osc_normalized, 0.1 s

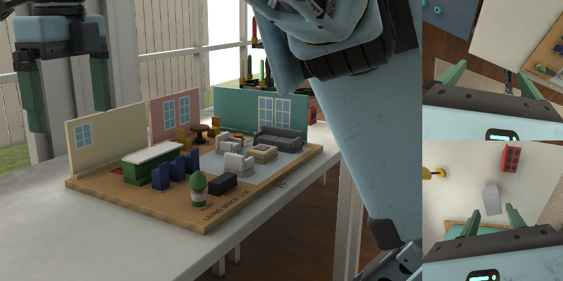R 333 -559 154, 0 0 -100, -99 -13 0, 56. L 385 376 269, 0 1 -100, 0 -100 -1, 110. Base. Camera -3 797 393, 39 -87 -30, -91 -40 -3

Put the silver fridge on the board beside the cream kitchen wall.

[0.000, -0.005, -0.002, 0.000, 0.000, 0.000, -0.02, 0.000, 0.000, 0.000, 0.000, 0.000, 0.000, -1.00, 0.000, 0.000, 0.000]
